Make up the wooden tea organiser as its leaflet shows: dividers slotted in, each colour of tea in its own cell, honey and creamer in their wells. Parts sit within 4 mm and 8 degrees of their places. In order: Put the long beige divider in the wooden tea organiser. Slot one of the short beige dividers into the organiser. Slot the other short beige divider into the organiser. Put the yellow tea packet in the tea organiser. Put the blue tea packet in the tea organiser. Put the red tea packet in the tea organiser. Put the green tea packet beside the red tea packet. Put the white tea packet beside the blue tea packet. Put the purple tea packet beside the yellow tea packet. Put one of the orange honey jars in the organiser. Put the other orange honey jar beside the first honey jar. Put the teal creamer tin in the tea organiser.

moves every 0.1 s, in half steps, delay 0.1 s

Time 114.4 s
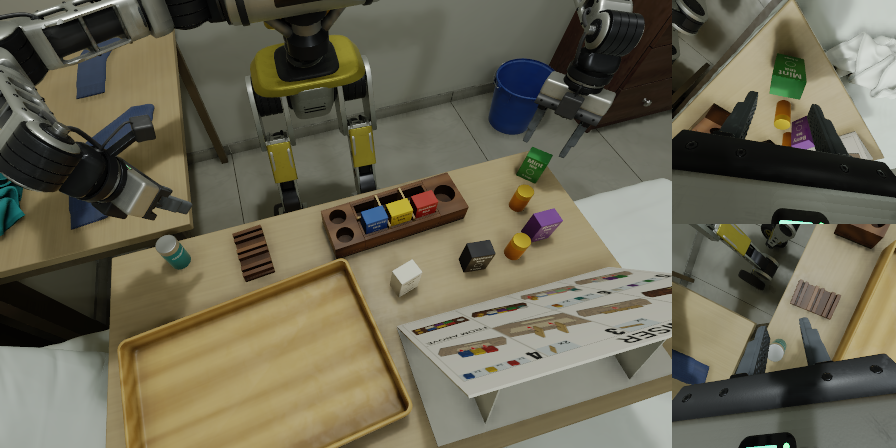C559 R430626340525590534581500441037e373585378 L598651383485597479581500442061e608593466

hold
L500500500
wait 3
L498518499
L496534499
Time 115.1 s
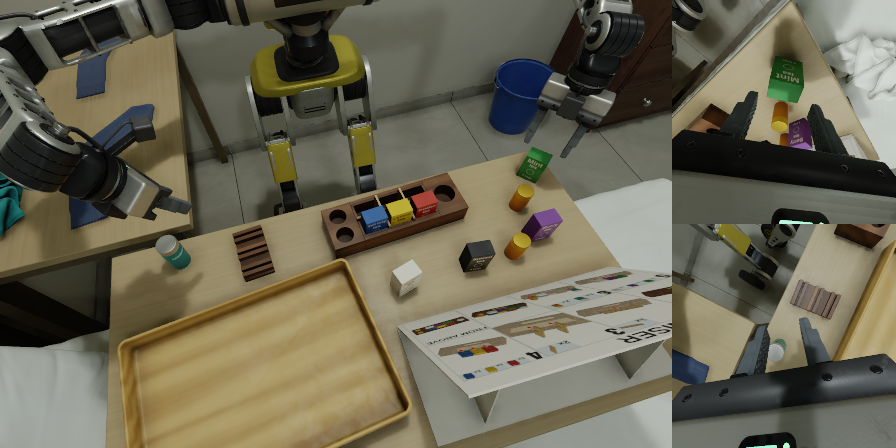C559 R430626340525590534581500441037e373585378 L599651383485597479582500442061e608593467

L498544499
L500542500
L500530500
L500514500
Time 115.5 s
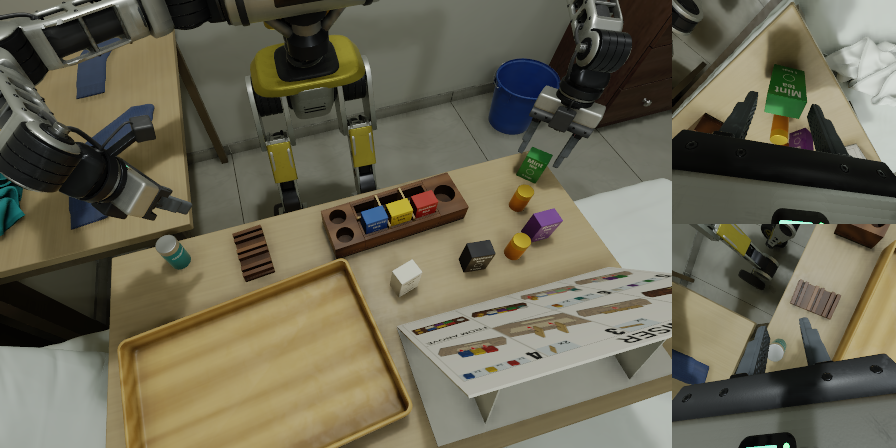C559 R430626340525591534581500441037e373585378 L598660383485597479582501442061e608594465

hold
hold
L500500500500500500460
L500500500500500500460
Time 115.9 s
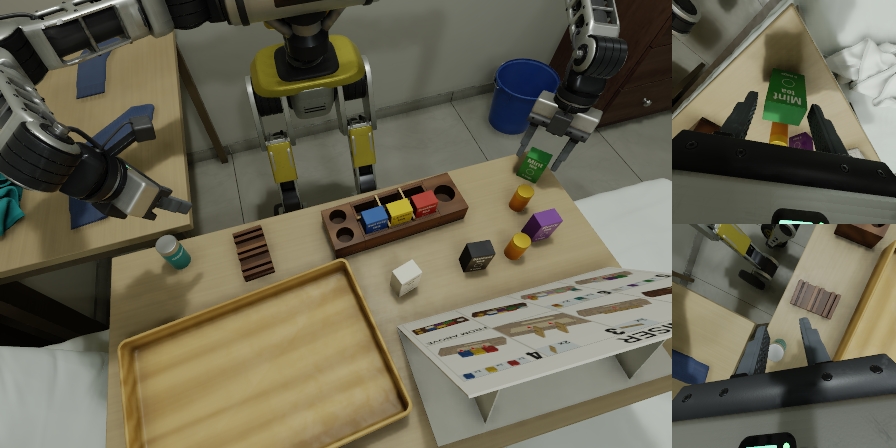C559 R430626340525591534581500441037e373585378 L598661383485597479582500442059e608594465

L500500500500500500460
L500500500500500500490
L500500500500500500490
L500500500500500500490
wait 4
L498478499500498500500
L492456498500494500500
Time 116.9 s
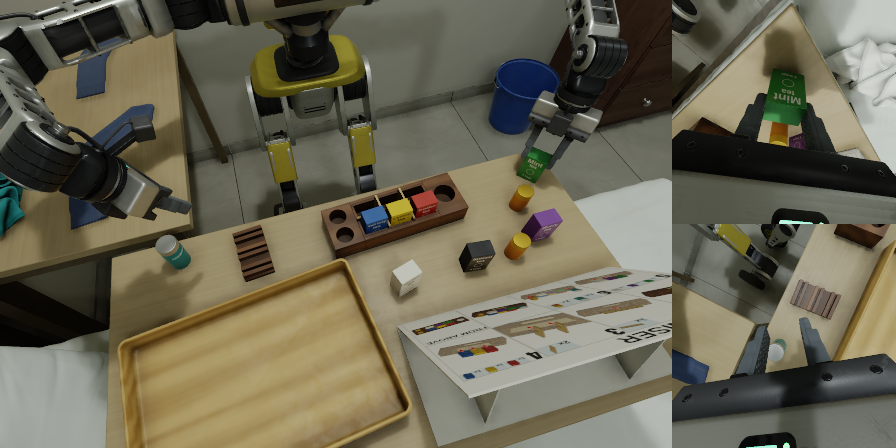C559 R430626340525590534581500441037e373585378 L598661383485597479582500442042e608594466

L473438492500484500500
L450434484500474500500
L427438477500466500500
L412450474500464500500
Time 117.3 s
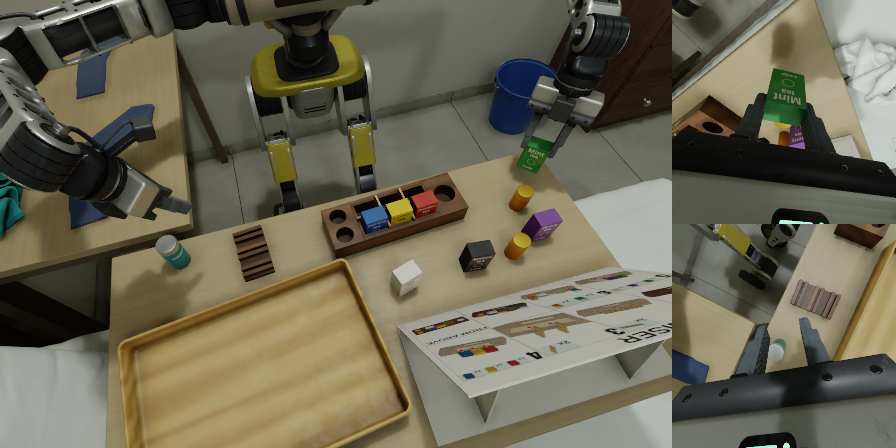C559 R430626340525591534581500441037e373585378 L591647381488597477589500455042e609592464

L404464472500464500500
L400472471500464500500
L396480470499464502500e497472409
L396486470499462502500e490464398
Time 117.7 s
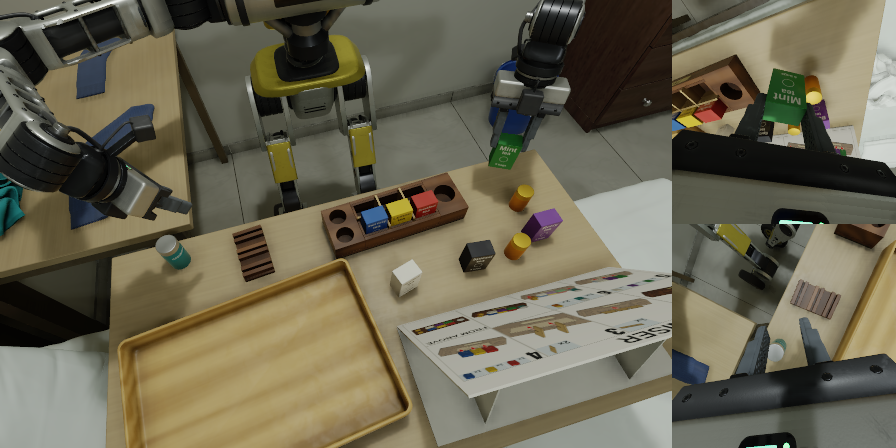C559 R430626340525591534581500441037e373584378 L570640375495597475598500480042e609588448

L398492472500462500500e480462389
L398498472500462500500e466464380
L398502472499462502500
L405508475499462502500
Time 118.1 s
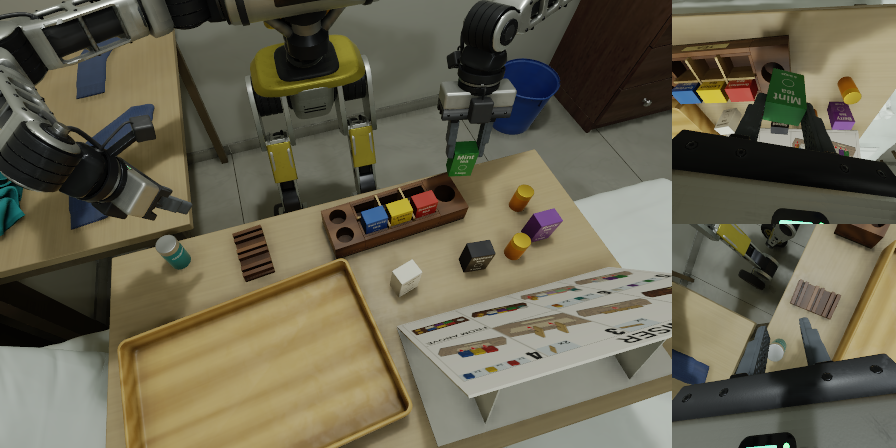C559 R430626340525591534581500441037e373585378 L548639368503597474600499507042e602580423

L427514479499466502500
L450520486499470502500
L475526494499482502500
R500500500 L492528498
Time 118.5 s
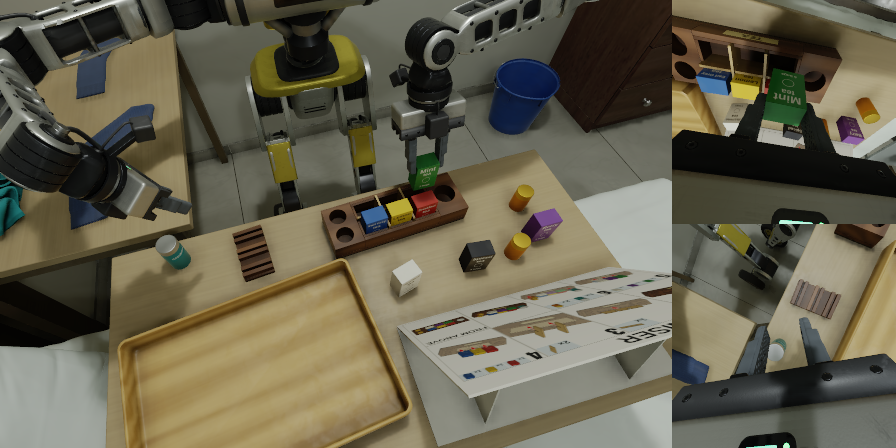C559 R430626340525591534581500441037e373585378 L533642365508597475595500530042e594580408

L500518500500498500500
L502506501
hold
hold
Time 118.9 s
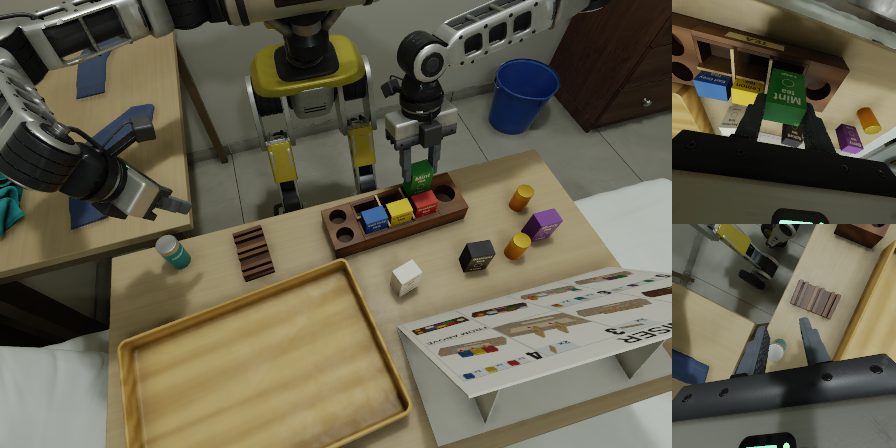C559 R430626340525591534581500441037e373585378 L533645365508597475595500532042e594581408

L498506499
L498512499
L498518499
L500524500
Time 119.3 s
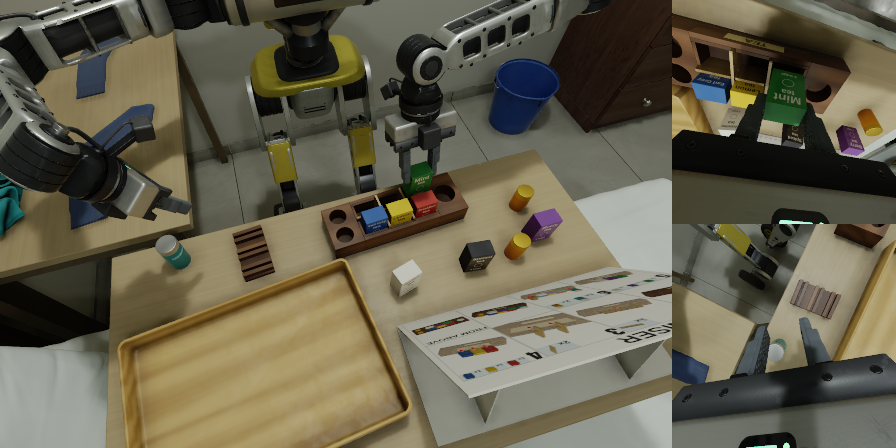C559 R430626340525590534581500441037e373585378 L533647364508597475595500532042e593582407

L500534500
L500542500e496514492
L500538500
L499530502
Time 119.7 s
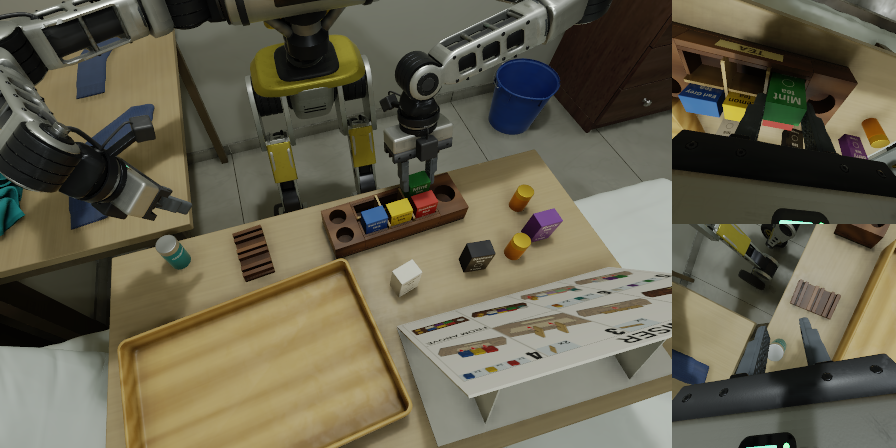C559 R430626340525591534581500441037e373584378 L533655364508597475595500532042e593585406

L499518502
L500510500
hold
hold
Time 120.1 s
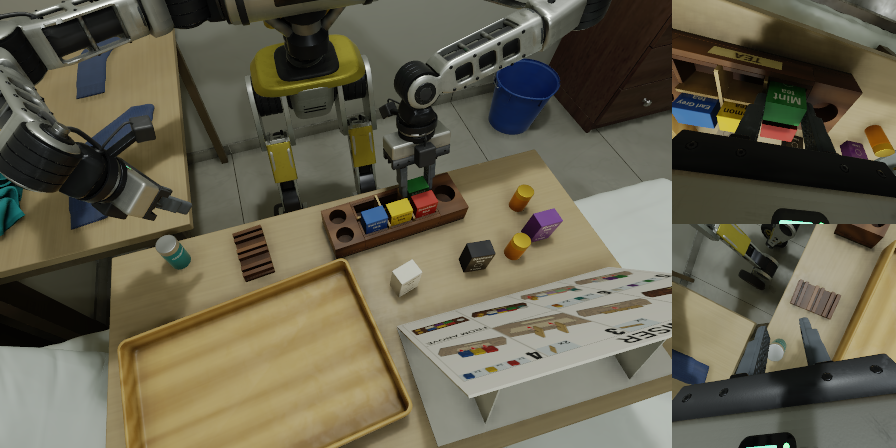C559 R430626340525591534581500441037e373584378 L533658365508597475595500532042e593587405

L500502500500500500515
L500502500500500500509
hold
hold
L500496500
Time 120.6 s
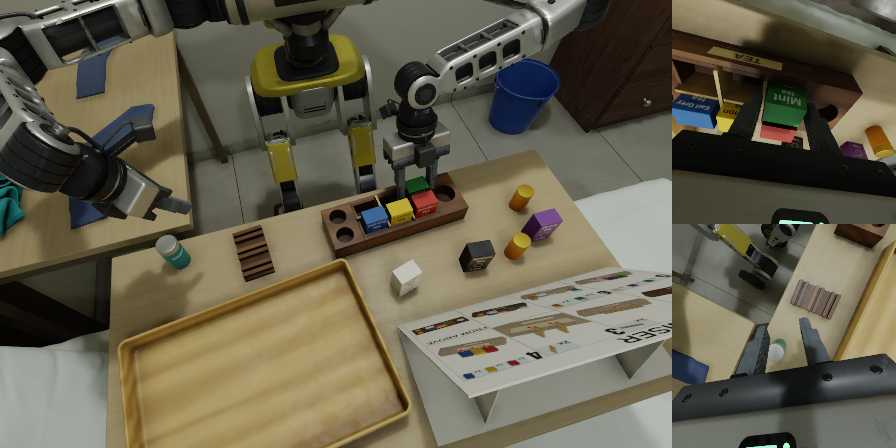C559 R430626340525590534581500441037e373584378 L533658365508597475595500532051e593587405

L500482500
L499466496
L495456475500496500500
L492454451500492500505
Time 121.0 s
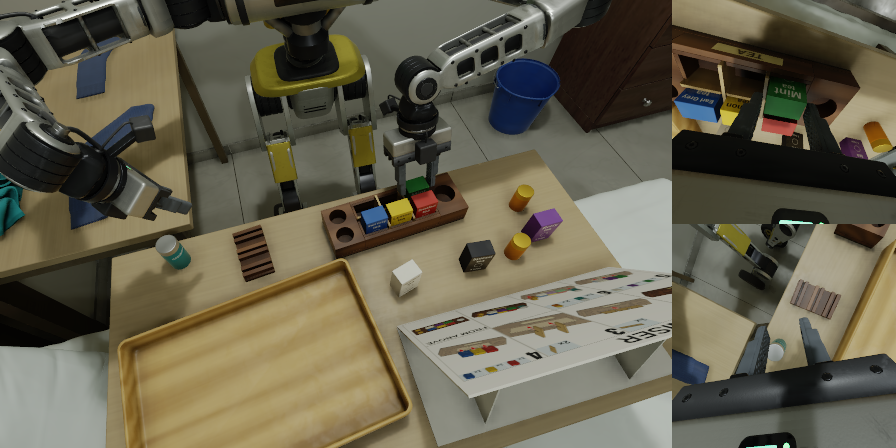C559 R430626340525591534581500441037e373584378 L533653364508597475595500532051e592584405

L489466429500490500500
L484480416500490500506e455488457
L482490409500490500500
L483494407500490500500
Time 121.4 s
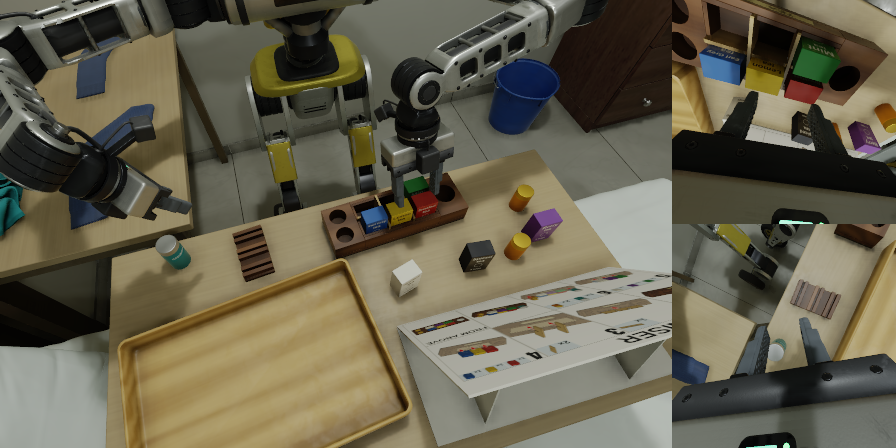C559 R430626340525591534581500441037e373585378 L530647348510597476592500539060e584581397

L484500409500490500500
L484506411498490499500
L486512418498490499500
L488516431498490499500
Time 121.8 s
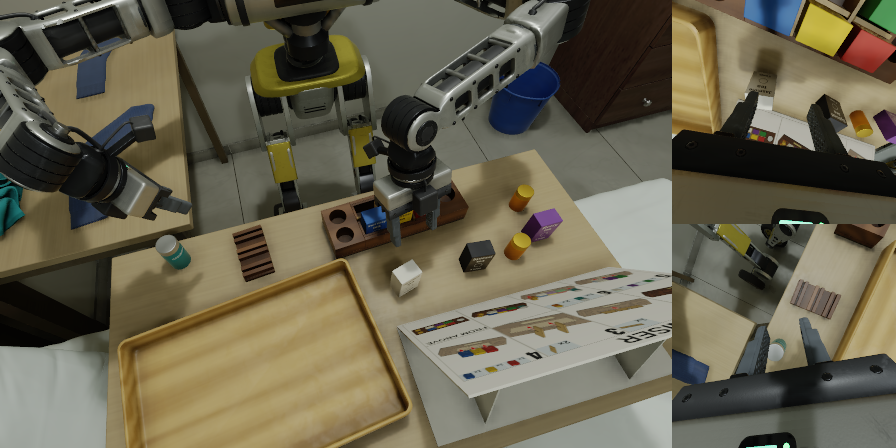C559 R430626340525591534581500441037e373585378 L527647329512597477589500546060e572584388

L492518453
L496518474499496502500
L500512487
L501504496498498499500
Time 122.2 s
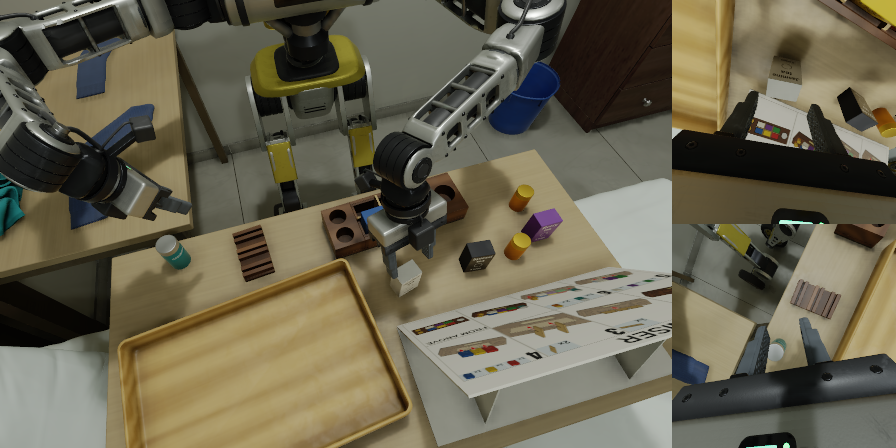C559 R430626340525591534581500441037e373585378 L525651320512597478587500550060e566587385

L500500500
hold
L500504500
L498516499
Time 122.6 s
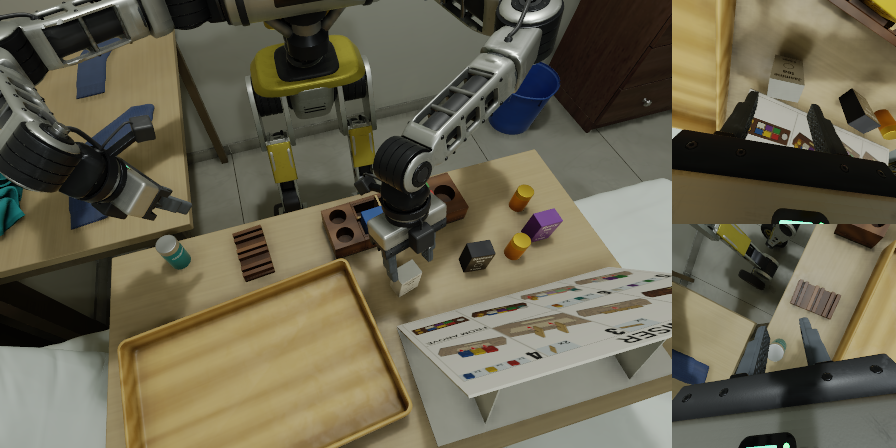C559 R430626340525591534581500441037e373585378 L525651320513597477586500550060e566587385

L498532499500498500500
L500542500
L500544500
L500530500
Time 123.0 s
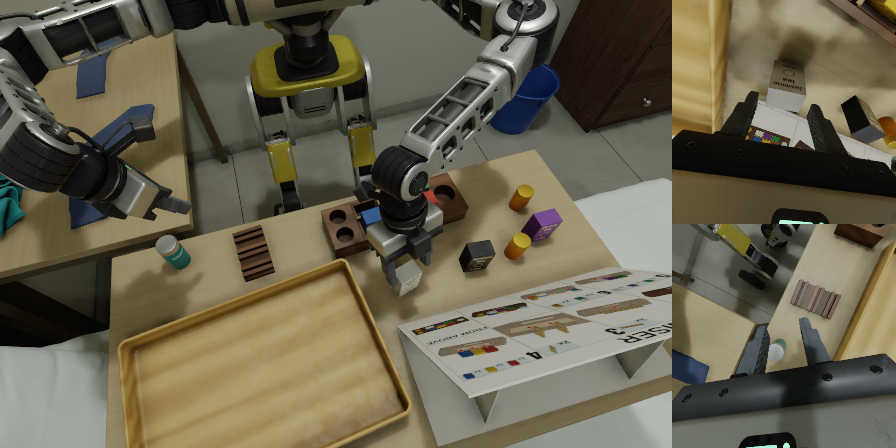C559 R430626340525590534581500441037e373585378 L525658320513597478586500551060e565591384

L500514500
hold
hold
L500500500500500500460
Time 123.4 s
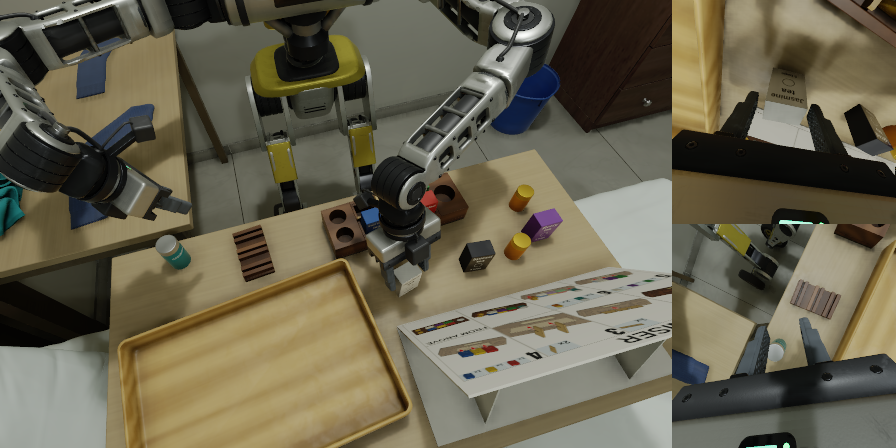C559 R430626340525591534581500441037e373585378 L525661320513597477586500551060e565592384

L500500500500500500460
L500500500500500500460
L500500500500500500490
L500500500500500500490
L500500500500500500490
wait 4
L499480502
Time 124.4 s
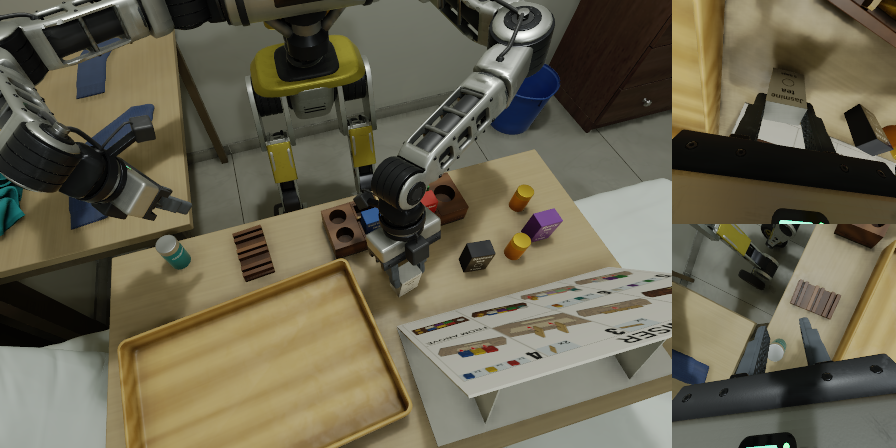C559 R430626340525590534581500441037e373585378 L525661320513597477586500551042e565592384

L499458504
L494436513500504500500
L488424526502508501500e513452510
L479424546502508501500
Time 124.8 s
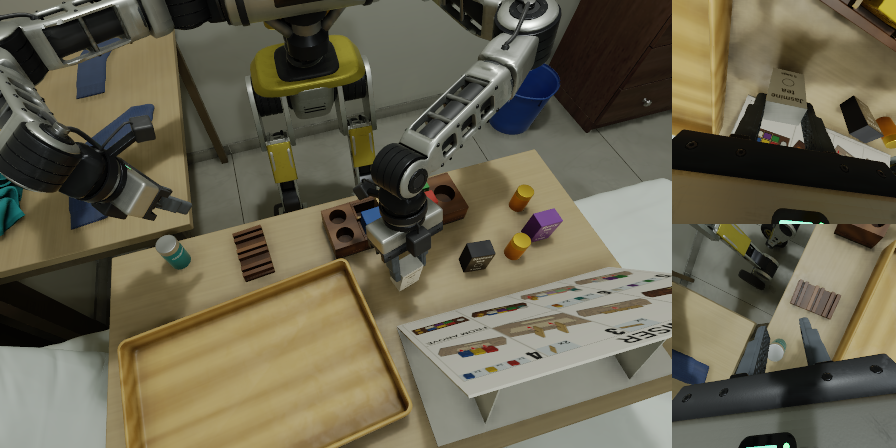C559 R430626340525590535581500441037e373585378 L524651322513597477587500549042e567585385

L473434567500510500500
L466450582500512500500
L462466587502512501500
L459486592502512501500
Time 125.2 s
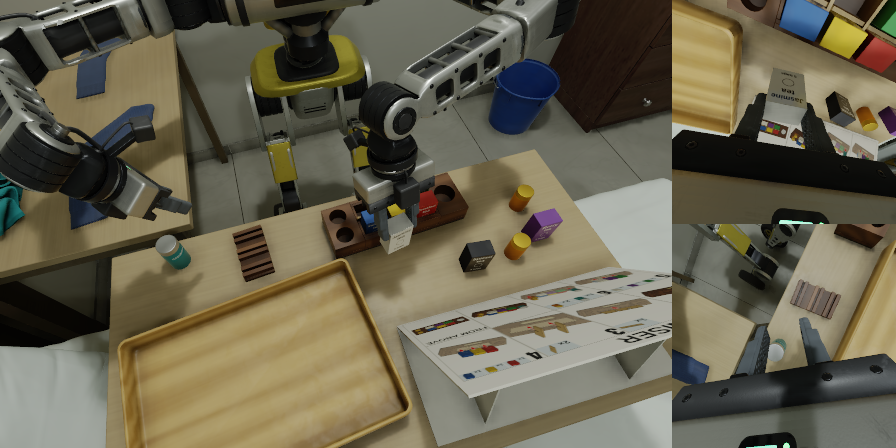C559 R430626340525590535581500441037e373585378 L518638336511596476591501542042e572577389

L459502592502514501500
L467522578500514500500
L476536557500512500500
L486540531
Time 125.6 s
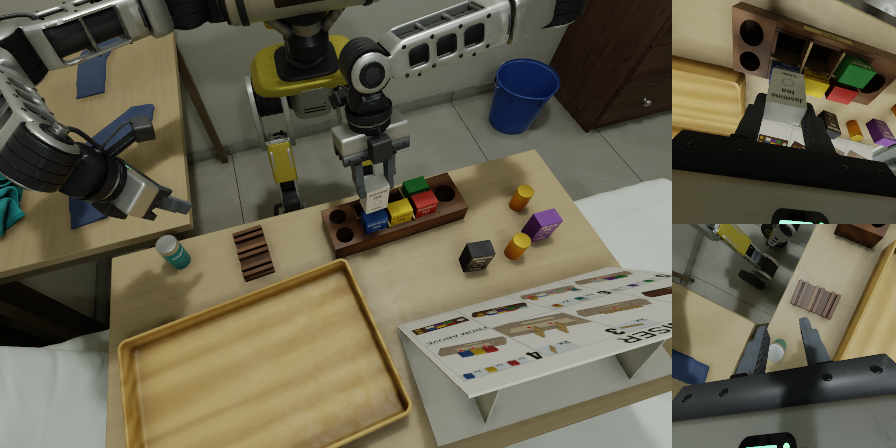C559 R430626340525590535581500441037e373585378 L510639354508596475594500533042e573577390

L493534510
L497520501
hold
hold
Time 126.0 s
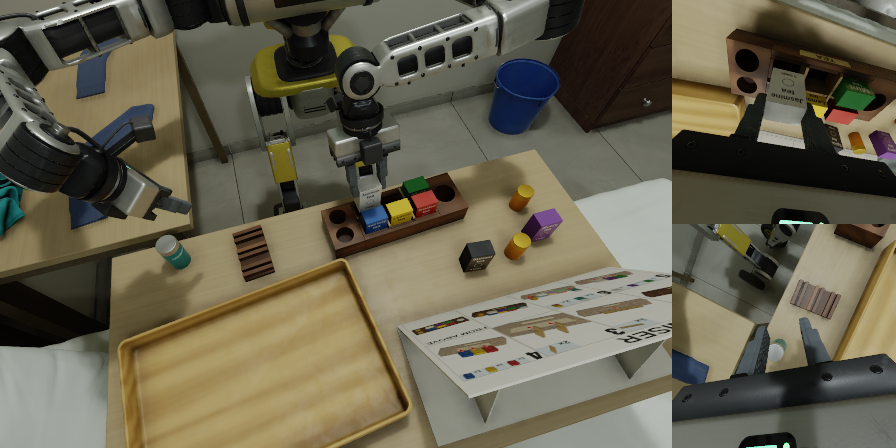C559 R430626340525590535581500441037e373585378 L509645356508597475595500532042e573580389

hold
L500506500
L500512500
L500518500
L500522500e495504496
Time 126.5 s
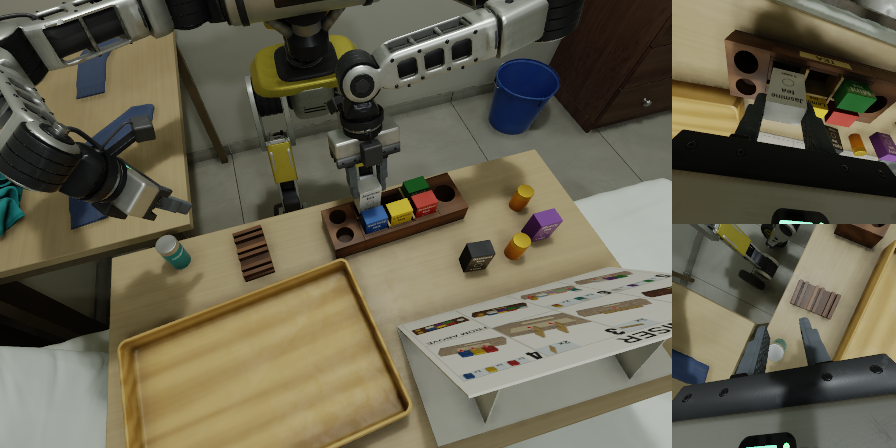C559 R430626340525591534581500441037e373585378 L509647356508597475595500532042e573581389

L500534500
L500542500
L500538500
L500528500
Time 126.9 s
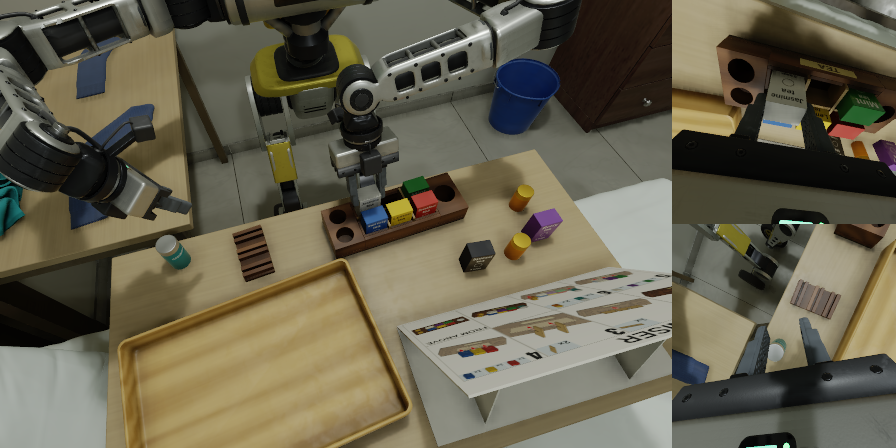C559 R430626340525591534581500441037e373584378 L509655356508597475595500532042e572584388

L499518502
L500510500
hold
L500502500
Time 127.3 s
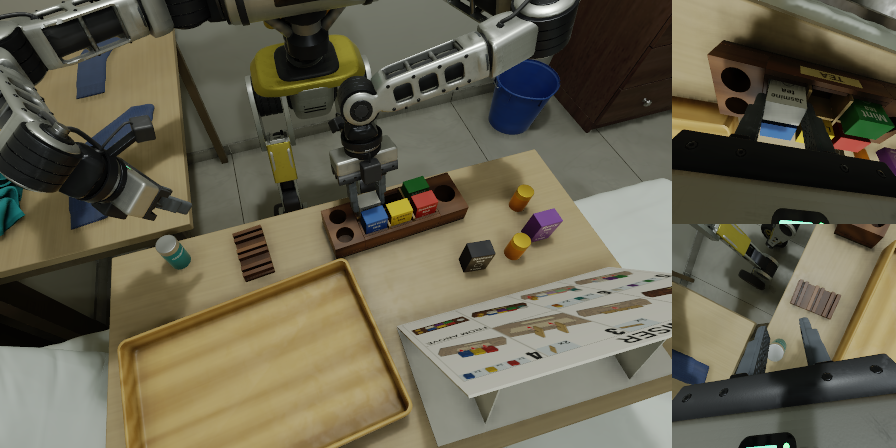C559 R430626340525591534581500441037e373584378 L509658356508597475595500532042e572586388

hold
hold
L500502500500500500514
L500502500500500500509
hold
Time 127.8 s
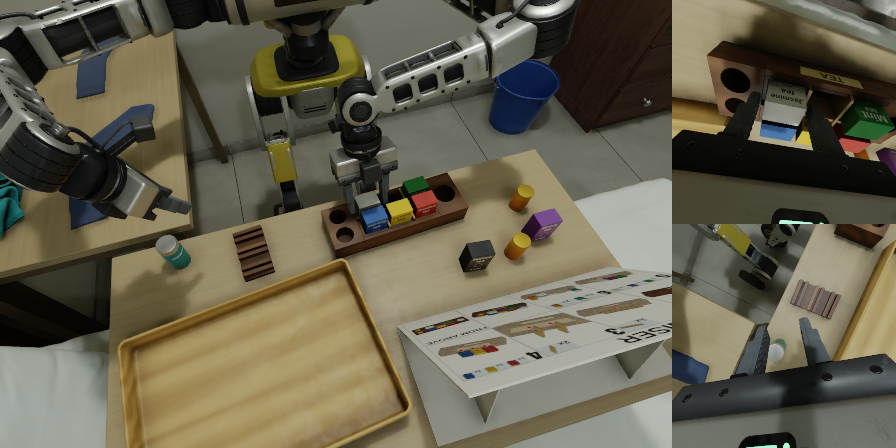C559 R430626340525590534581500441037e373584378 L509658356508597475595500532051e572586388

hold
L500490500
L500470500
L517458499502500501500
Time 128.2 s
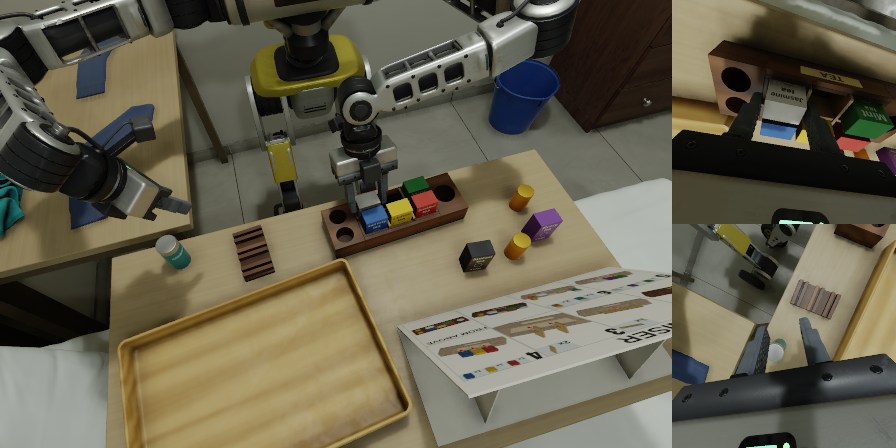C559 R430626340525590535581500441037e373584378 L509655356508597475595500532051e572585388

L548458494506502502500
L576468490510502503503
L592480489510502503500
L598488487508502502505
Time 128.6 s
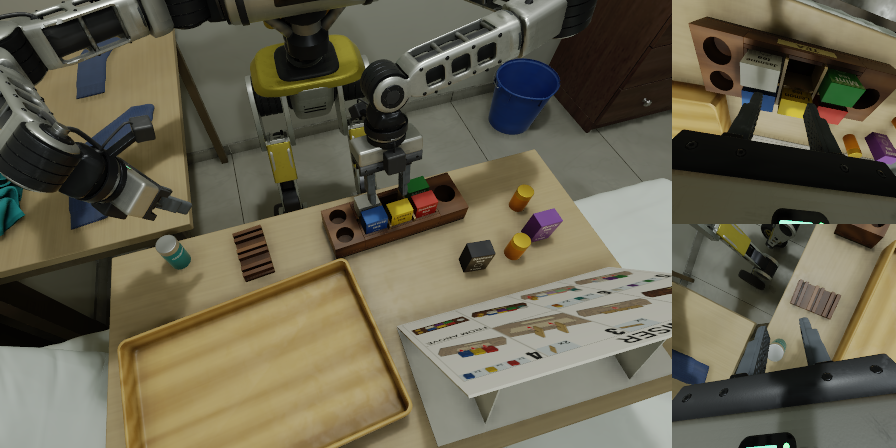C559 R430626340525590534581500441037e373584378 L523648355506598480595500530054e584582397

L600494487508502502500e555498557
L602496488508502500500
L601496485508502500500
L600498487508502502505
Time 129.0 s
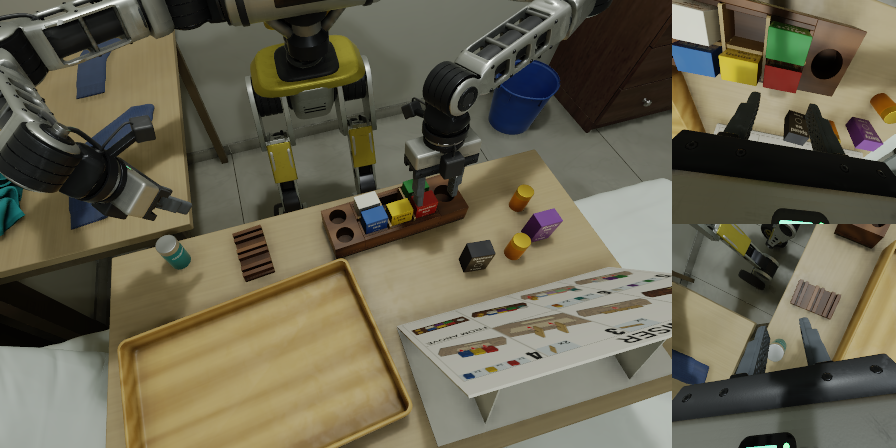C559 R430626340525590535581500441037e373585378 L545647352504599486596500529056e594583408

L600500487508502502500
L602502488508502502500
L602502488506502500500
L600504487506502500500
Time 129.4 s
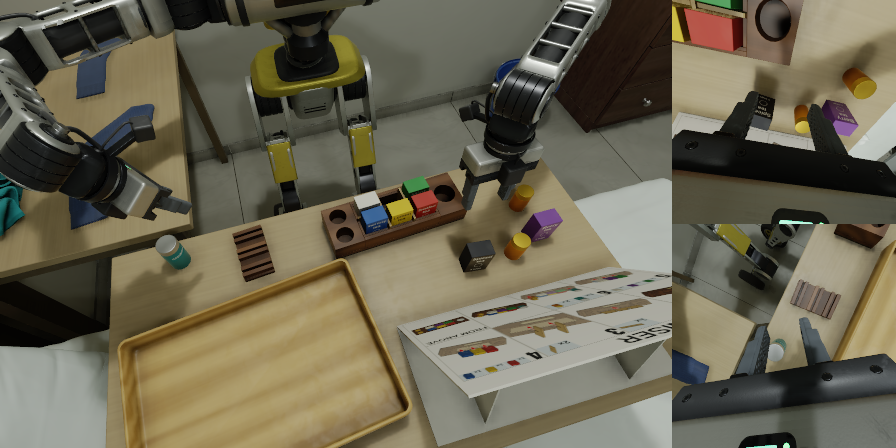C559 R430626340525590534581500441037e373585378 L567647349502600491596500527061e600585417

L599506485508502500500e507502513
L594510487508502502500e504502508
L585512491508502502500
L567516494508502500500
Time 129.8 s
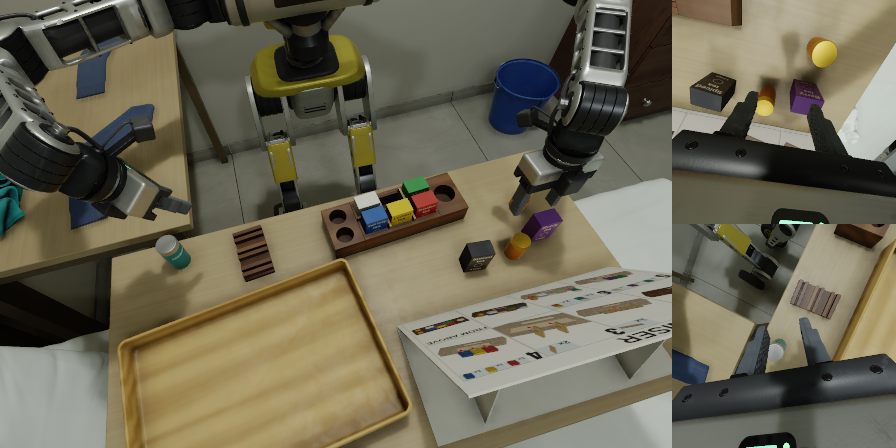C559 R430626340525591534581500441037e373585378 L587649347500600497597501526061e601586419

L542516494
L520512496503500499500
L509506499
L502500501500500500500
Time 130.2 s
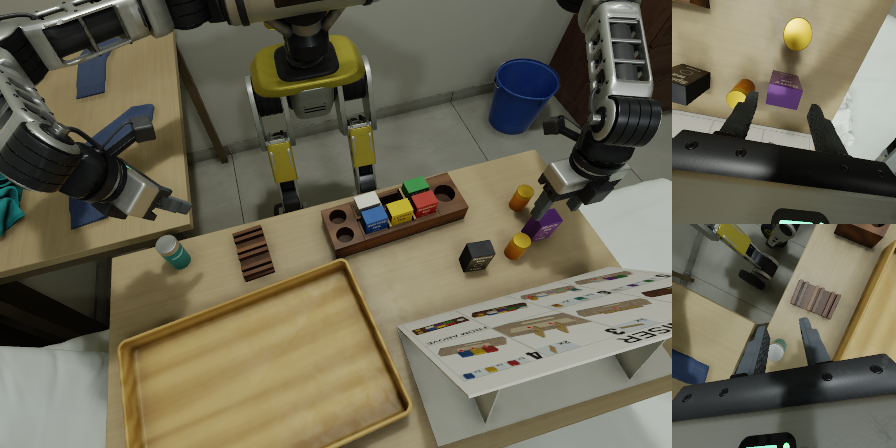C559 R430626340525591534581500441037e373585378 L593652346500600500597500525061e600587417

hold
hold
L501500498
L501504498
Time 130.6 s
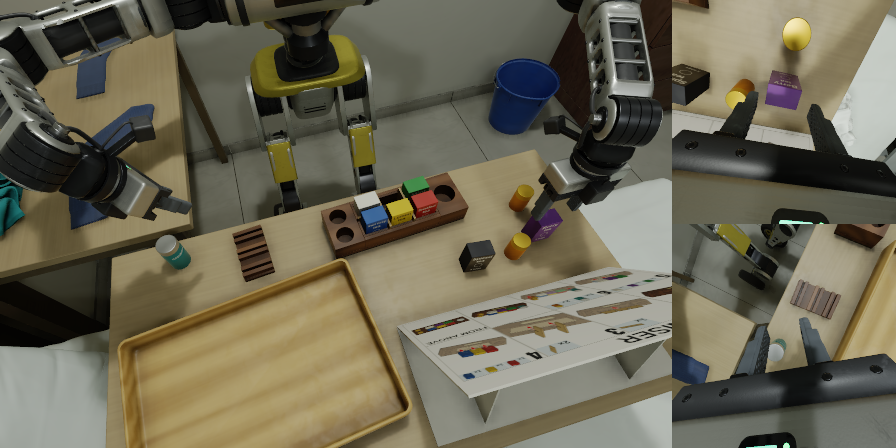C559 R430626340525590534581500441037e373585378 L593652346500600500597500525061e601587417

L498516499
L497530501
L497530501
L498524499
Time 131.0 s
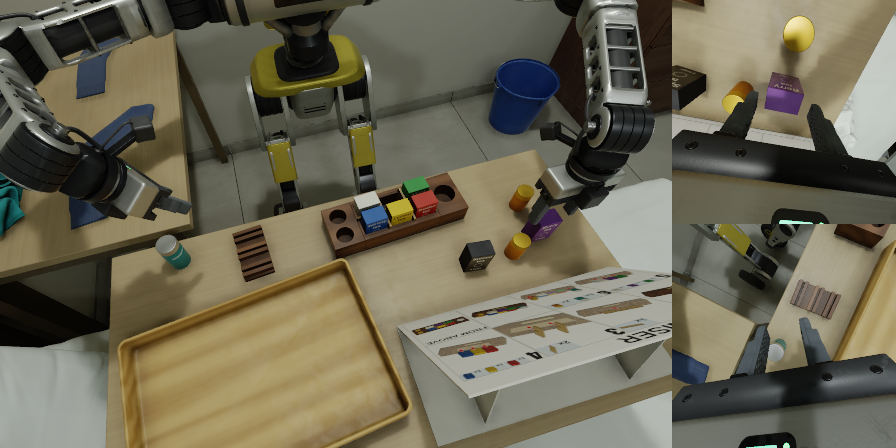C559 R430626340525590534581500441037e373585378 L592657346500600500597500525061e600589417

hold
L500504500
hold
L499500502500500500493
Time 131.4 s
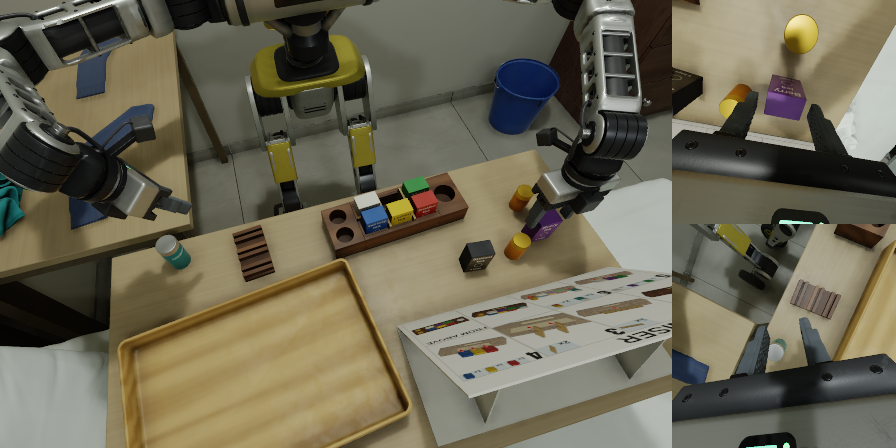C559 R430626340525591534581500441037e373585378 L592658346500600500597500525061e600590416

hold
L500500500500500500493
hold
L500500500500500500493
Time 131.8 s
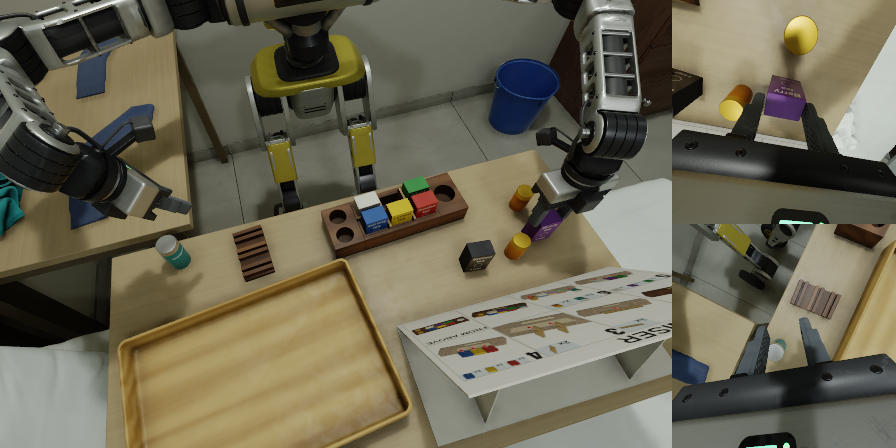C559 R430626340525590534581500441037e373585378 L592658346500600500597500525046e600590417

hold
L500500500500500500493
hold
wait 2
L500480500
